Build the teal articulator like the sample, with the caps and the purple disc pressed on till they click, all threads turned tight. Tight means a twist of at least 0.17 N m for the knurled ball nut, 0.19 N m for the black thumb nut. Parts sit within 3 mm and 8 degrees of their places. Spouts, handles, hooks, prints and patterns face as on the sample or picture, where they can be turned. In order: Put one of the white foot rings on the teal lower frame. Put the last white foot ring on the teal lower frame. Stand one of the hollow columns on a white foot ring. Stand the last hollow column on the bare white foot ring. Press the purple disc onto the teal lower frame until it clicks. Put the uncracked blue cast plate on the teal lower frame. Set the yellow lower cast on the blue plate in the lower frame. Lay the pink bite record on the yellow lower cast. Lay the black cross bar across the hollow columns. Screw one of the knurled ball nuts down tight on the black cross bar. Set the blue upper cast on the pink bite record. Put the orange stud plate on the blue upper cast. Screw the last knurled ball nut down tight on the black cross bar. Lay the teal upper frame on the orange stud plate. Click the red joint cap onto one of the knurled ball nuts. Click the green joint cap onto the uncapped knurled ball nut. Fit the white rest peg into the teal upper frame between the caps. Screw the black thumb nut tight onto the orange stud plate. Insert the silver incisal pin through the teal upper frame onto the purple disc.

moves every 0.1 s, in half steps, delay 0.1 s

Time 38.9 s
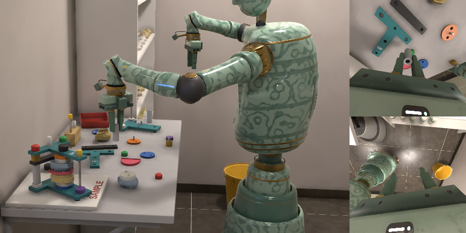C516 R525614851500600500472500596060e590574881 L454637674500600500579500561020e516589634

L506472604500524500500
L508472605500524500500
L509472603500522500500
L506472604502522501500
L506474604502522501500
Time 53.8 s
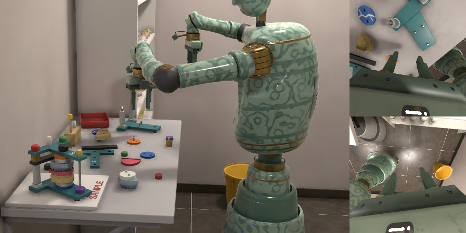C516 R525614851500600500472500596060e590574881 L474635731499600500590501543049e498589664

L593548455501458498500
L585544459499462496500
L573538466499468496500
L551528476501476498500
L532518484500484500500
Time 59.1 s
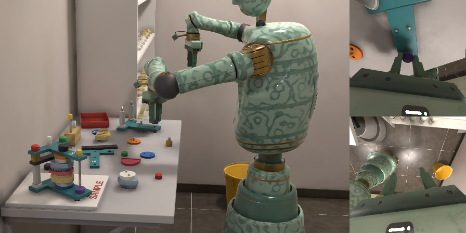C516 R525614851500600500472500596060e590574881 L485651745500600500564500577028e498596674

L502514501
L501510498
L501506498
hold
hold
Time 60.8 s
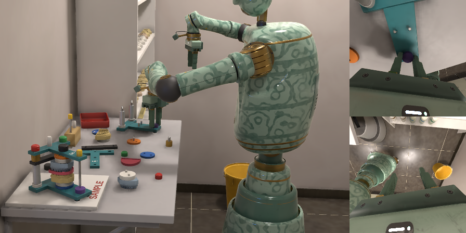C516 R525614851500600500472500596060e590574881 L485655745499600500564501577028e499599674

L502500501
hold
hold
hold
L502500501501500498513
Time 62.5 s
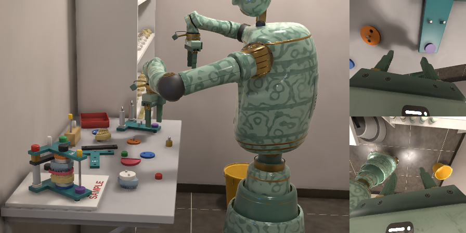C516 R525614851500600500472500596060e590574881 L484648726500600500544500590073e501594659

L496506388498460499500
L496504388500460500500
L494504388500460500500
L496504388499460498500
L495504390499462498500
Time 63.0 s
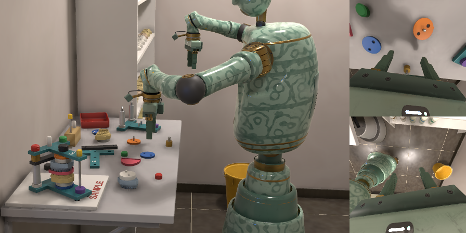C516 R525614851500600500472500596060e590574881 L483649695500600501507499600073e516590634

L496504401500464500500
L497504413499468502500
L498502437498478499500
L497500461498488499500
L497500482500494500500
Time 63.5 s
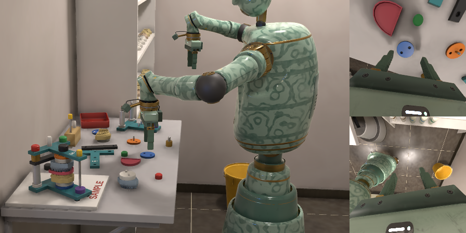C516 R525614851500600500472500596060e590574881 L482650673500600500479500598073e530585621

hold
hold
hold
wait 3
L502520501
L500538500
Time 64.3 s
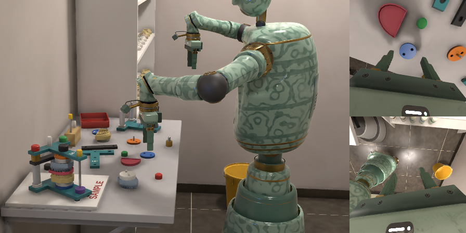C516 R525614851500600500472500596060e590574881 L482650671500600500478500597073e532585620

L500540500
L500530500
L502516501
L502504501499500502500
hold
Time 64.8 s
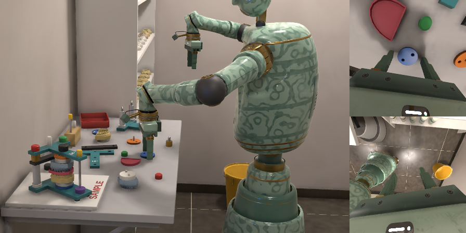C516 R525614851500600500472500596060e590574881 L482659672500600500478500598073e531587621

L500500500500500500460
L500500500500500500460
L500498500500500500460
L502498499500500500490
L502498499500500500490
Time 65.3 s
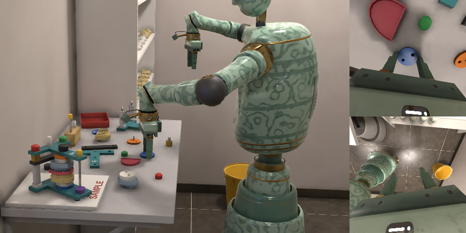C516 R525614851500600500472500596060e590574881 L482659672500600500478500598050e531587621

L500500500500500500490
L500500500
hold
hold
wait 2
L500488506500502500500
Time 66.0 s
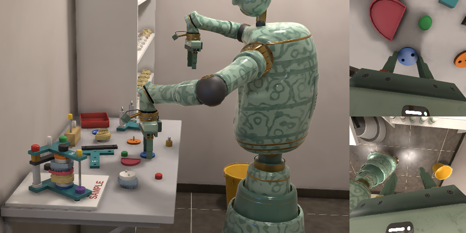C516 R525614851500600500472500596060e590574881 L482659672500600500478500598050e531587621

L497476516500508500500
L493474544500520500500
L491476572500534500500
L488474590500544500500
L485472598500546500500
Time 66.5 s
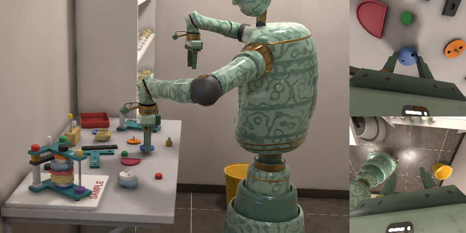C516 R525614851500600500472500596060e590574881 L480654681500600500493500600050e525588625

L484474602500548500500
L486478602500548500500
L486484602502548501500
L485490604502550501500
L485494604502550501500
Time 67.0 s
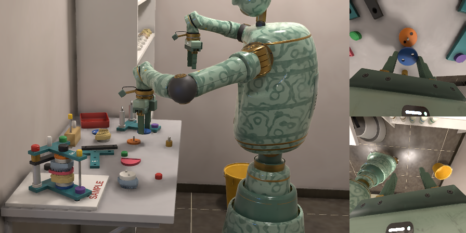C516 R525614851500600500472500596060e590574881 L476648708500600500537500593050e508592644

L485496604499550502500
L485496604501548502500
L487494600501548502500
L488494590502544501500
L488496576502536501500
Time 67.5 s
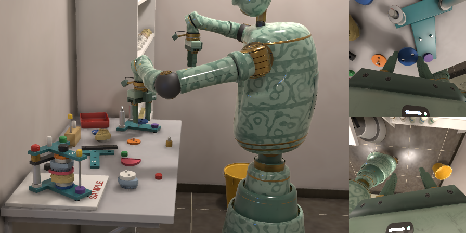C516 R525614851500600500472500596060e590574881 L472647737500600500576500566050e498594669

L492496554501526502500
L494498534501516502500
L498498514
hold
L501500498500500500500
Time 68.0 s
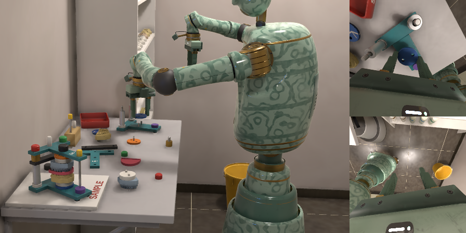C516 R525614851500600500472500596060e590574881 L470646750500600500588500548050e496595683

L500500500
hold
hold
hold
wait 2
L501510496500496500500
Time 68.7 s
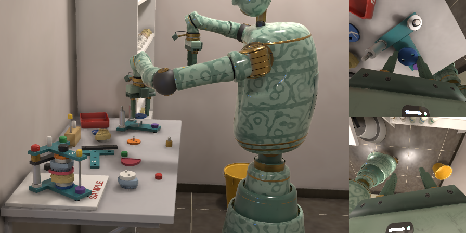C516 R525614851500600500472500596060e590574881 L470646750500600500588500548050e496595683

L501522496500494500500
L501524496
L501520498
L500514500
L502510501
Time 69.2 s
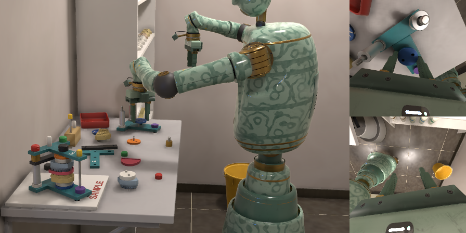C516 R525614851500600500472500596060e590574881 L470652750500600500587500550050e497598682

L502510501
L501512498
L501510498
L501508498
hold
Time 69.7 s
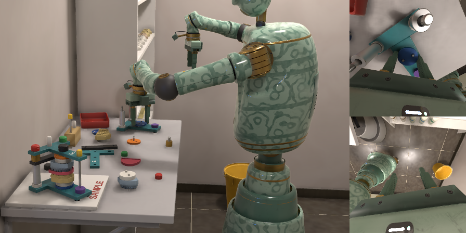C516 R525614851500600500472500596060e590574881 L470654750500600500587500550050e498600683

hold
hold
L500500500500500500514
hold
hold
hold
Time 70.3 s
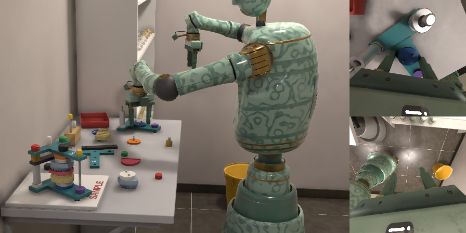C516 R525614851500600500472500596060e590574881 L470655750500600500587500550064e498600683

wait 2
L501478498e498494499
L501454498500500500510
L499426496
L496408493500502500500
L485404481500508500500
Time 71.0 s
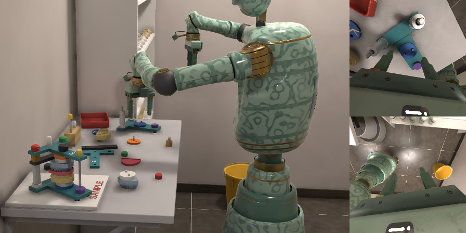C516 R525614851500600500472500596060e590574881 L470643749500600501587500550074e496595682

L472418467498514499500
L456454445498524499500
L443492426500532500500
L435520418500534500500
L434534420500532500500e510536474
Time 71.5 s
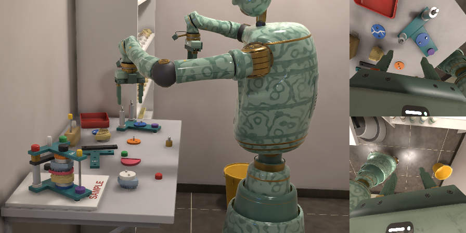C516 R525614851500600500472500596060e590574881 L458630735500600500595500531074e495586675

L438538421500532500500e512540481
L439540423499532502500e511534484
L444536429499530502500
L453530440499524502500
L466520459499518502500
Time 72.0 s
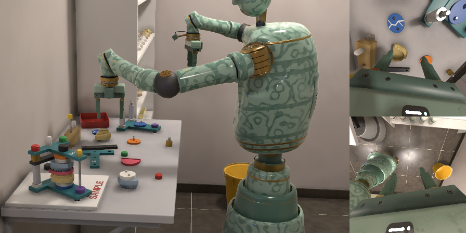C516 R525614851500600500472500596060e590574881 L442640715501600500600499502074e498594670

L480514475499510502500
L491506489499504502500
hold
L500500500
hold
hold
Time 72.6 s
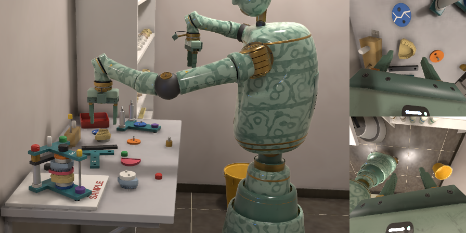C516 R525614851500600500472500596060e590574881 L438643710500600500600500495074e498596670

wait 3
L500512500
L498526499
L498534499
L500536500
L502534501
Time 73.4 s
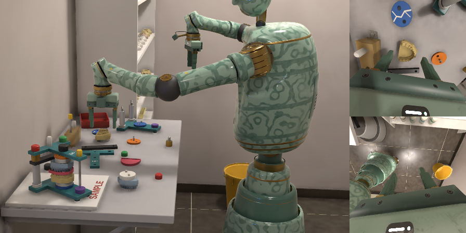C516 R525614851500600500472500596060e590574881 L438648710500600500600500495074e499598671

L502530501
L502526501
L500520500
L500510500
hold
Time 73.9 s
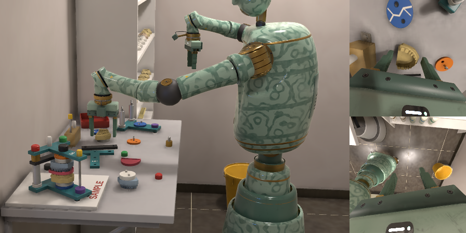C516 R525614851500600500472500596060e590574881 L438656710500600500600500495074e500602672

hold
L501500498500500500460
L501500498500500500460
L502498501500500500460
L502498501500500500490
L500498500500500500490
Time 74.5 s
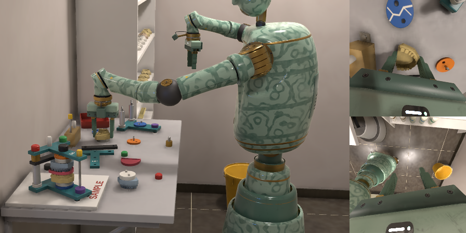C516 R525614851500600500472500596060e590574881 L438656710500600500600500495053e500602673

L501498498500500500490
hold
hold
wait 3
L503484503
L508468509500502500500
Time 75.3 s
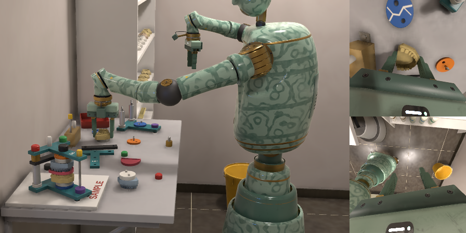C516 R525614851500600500472500596060e590574881 L438656710500600500600500495053e500602672

L522448525500504500500
L534432541500508500500
L543420551500510500500
L548414556500510500500
L549414559501510498500
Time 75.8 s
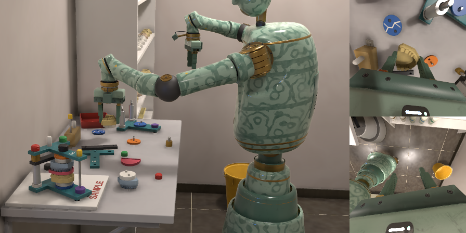C516 R525614851500600500472500596060e590574881 L444642718499600500599501490053e498597671

L551420561501510498500
L560448572499512498500
L568480581499514498500
L563516575500514500500
L556546565502512501500
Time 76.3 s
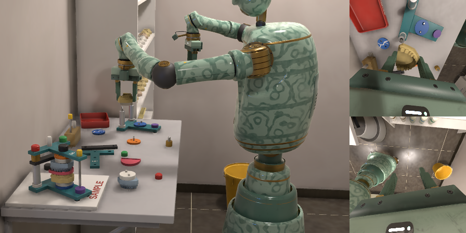C516 R525614851500600500472500596060e590574881 L459626737500600499598500479053e495587676

L543564551502510499500
L531566536
L520552523500504500500
L512532514
L507514506
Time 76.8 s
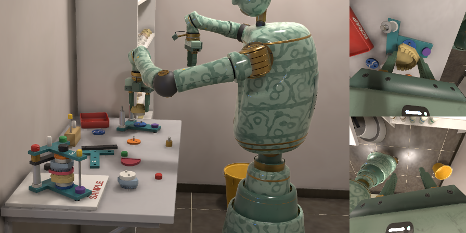C516 R525614851500600500472500596060e590574881 L470641749500600500596500471053e497597683

hold
hold
hold
hold
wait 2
L500512500500502500500e506518502
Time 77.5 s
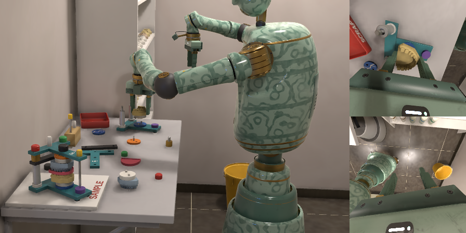C516 R525614851500600500472500596060e590574881 L470643750500600500596500471053e497599684

L500526500
L502528499500502500500
L501518498
L501514498
L502510501
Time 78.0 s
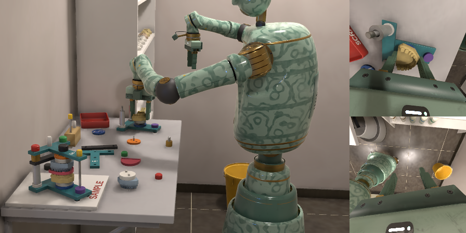C516 R525614851500600500472500596060e590574881 L470649750500600500595500470053e499603684

hold
L500500500
hold
hold
L502498499500500500513
hold
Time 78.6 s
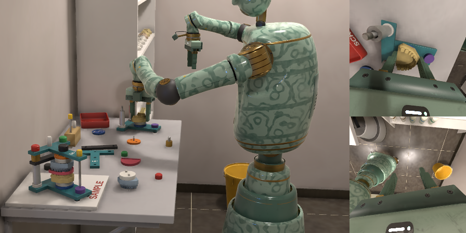C516 R525614851500600500472500596060e590574881 L470650750500600500595500470053e499604684

hold
L500500500
hold
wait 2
L500480500
L501460496500502500508
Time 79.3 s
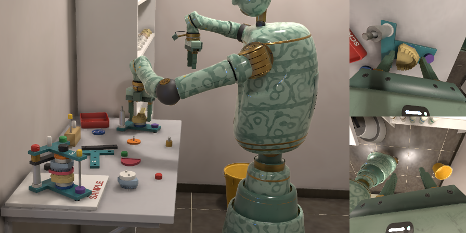C516 R525614851500600500472500596060e590574881 L470650750500600500595500470066e499604684

L501450477500508500500
L501450454500518500500
L499468427500528500500
L497490405500538500500
L498506395501542498500
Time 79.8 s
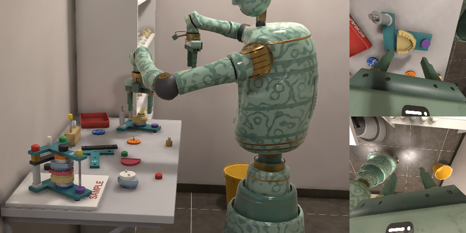C516 R525614851500600500472500596060e590574881 L470639741499600500591501458074e498598675

L499512393501542498500e534524416
L498512395500540500500e539524420
L498514395498540499500e541518425
L498514395498542499500
L498514395500542500500
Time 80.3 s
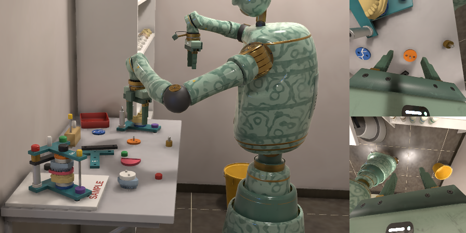C516 R525614851500600500472500596060e590574881 L469642712500600500568500426074e507603652

L498514395500540500500
L498514395500542500500
L498512395500542500500
L498512395498542499500
L498514397498542499500e548500458
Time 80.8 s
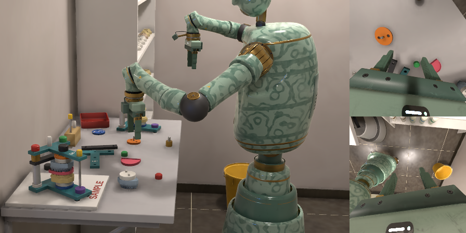C516 R525614851500600500472500596060e590574881 L469646683500600501534501406074e521604634

L499514399500540500500e546500464
L498512408499536502500
L499510420499532502500
L500506446500522500500
L500504466498514499500
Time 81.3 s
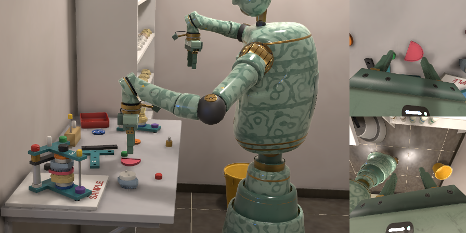C516 R525614851500600500472500596060e590574881 L468650657500600501499501400074e532603625

L499502483
L501500496500502500500
hold
hold
hold
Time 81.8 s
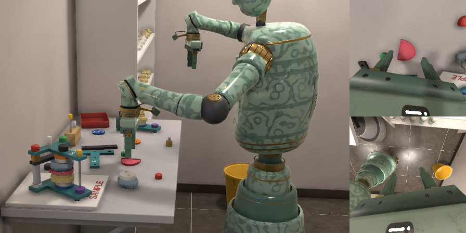C516 R525614851500600500472500596060e590574881 L468650653500600500493500400074e534602623

hold
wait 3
L498520499500504500500
L498540501500508500500
L498542501
L500532500499502502500
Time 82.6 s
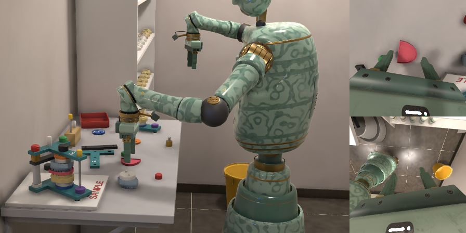C516 R525614851500600500472500596060e590574881 L467656653501600500489500401074e534605625

L501516498499502502500
hold
hold
L500498500500500500497
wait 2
L502500501500500500496
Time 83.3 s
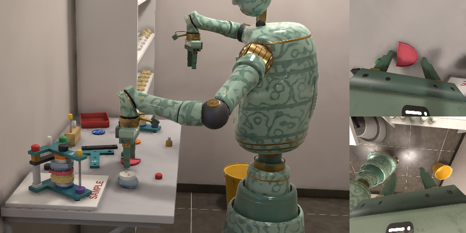C516 R525614851500600500472500596060e590574881 L467659653500600500488500401074e534607625

hold
L500498500500500500497
hold
L500500500500500500497
hold
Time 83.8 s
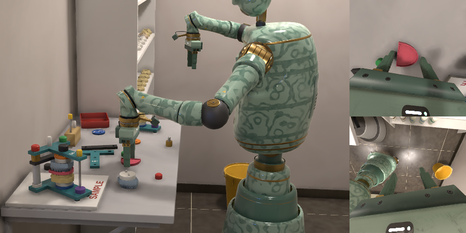C516 R525614851500600500472500596060e590574881 L467659653500600500488500401064e534607625

L502500499500500500497
hold
L500498500500500500497
hold
L500498500500500500497
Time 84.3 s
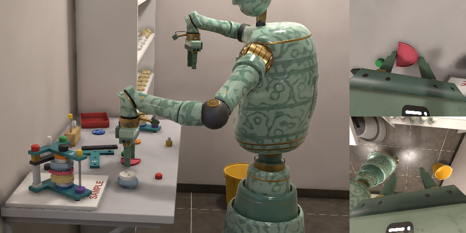C516 R525614851500600500472500596060e590574881 L467659653500600500488500401058e534607625

hold
L502500501500500500497
hold
hold
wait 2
L501486502500498500500
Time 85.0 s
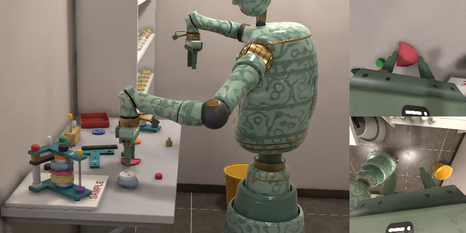C516 R525614851500600500472500596060e590574881 L467659653500600500488500401054e534607625

L500470513500494500500
L501456540500484500500
L503452568500472500500
L504462591500462500500
L504476606500456500500
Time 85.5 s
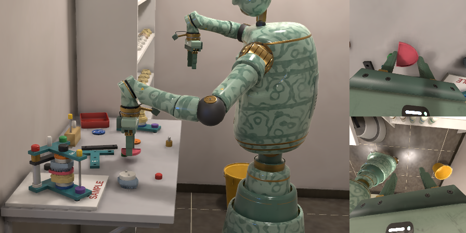C516 R525614851500600500472500596060e590574881 L468651661500600500500500400054e531604626

L504482612500454500500
L503480614500454500500
L504480612500454500500
L506480612501454498500e445500565
L505482614502452499500
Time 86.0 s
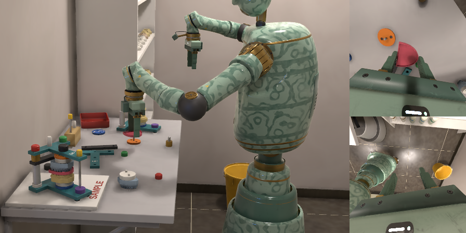C516 R525614851500600500472500596060e590574881 L468645691500600499541500409054e517604639

L503482614502452501500
L504480612500452500500
L505480610500454500500
L504482612500454500500
L504486612502454501500e469484591
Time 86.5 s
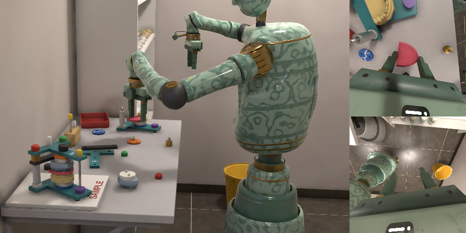C516 R525614851500600500472500596060e590574881 L469640722500600499576500435054e503600660

L503490601501456502500e478488587
L505492587500462500500e485488577
L504494564502474501500
L501496540502484501500
L499496516502492501500
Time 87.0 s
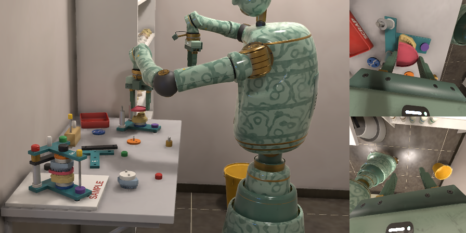C516 R525614851500600500472500596060e590574881 L470638748500600499594500467054e497596682

hold
L502500499
hold
hold
hold
hold
